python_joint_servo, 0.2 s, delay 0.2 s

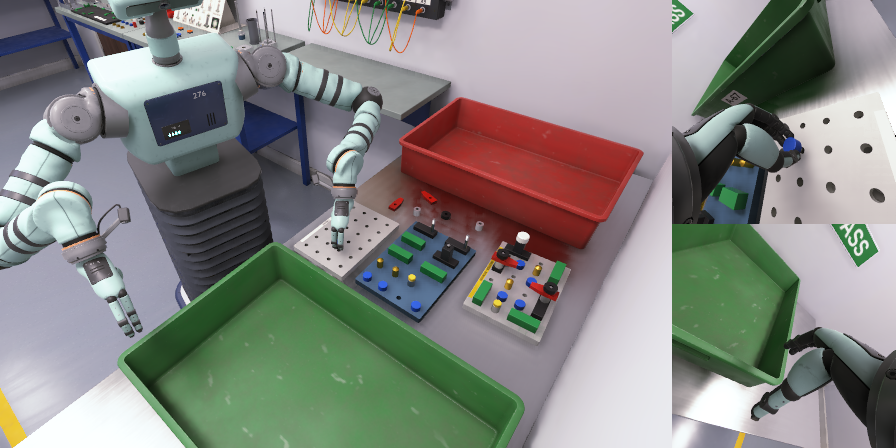R joints 37 54 -7 121 85 -116 77, 509 -291 192, 0 0 -100, 100 0 0, 81, tips 13 -10 103, 18 89 104, 3 90 105. L joints 38 63 -43 117 69 -62 36, 469 194 47, 0 0 -100, -78 63 0, 15, tips 13 -26 104, 20 -54 105, 6 -53 105. Torso joints 203. Base. Camera 1089 -223 783, -62 41 -67, 57 82 -3
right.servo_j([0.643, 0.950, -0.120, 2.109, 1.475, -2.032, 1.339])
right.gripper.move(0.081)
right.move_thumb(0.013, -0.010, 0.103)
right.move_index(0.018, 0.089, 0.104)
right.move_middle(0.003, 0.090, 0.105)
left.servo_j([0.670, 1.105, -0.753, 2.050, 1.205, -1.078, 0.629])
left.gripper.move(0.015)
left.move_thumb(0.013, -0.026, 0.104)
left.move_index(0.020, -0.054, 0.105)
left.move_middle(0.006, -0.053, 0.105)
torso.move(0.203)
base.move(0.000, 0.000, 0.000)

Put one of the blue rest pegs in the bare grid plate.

left.servo_j([0.655, 1.089, -0.760, 2.031, 1.181, -1.059, 0.614])
left.gripper.move(0.000)
left.move_thumb(0.015, -0.038, 0.100)
left.move_index(0.019, -0.048, 0.103)
left.move_middle(0.005, -0.049, 0.103)
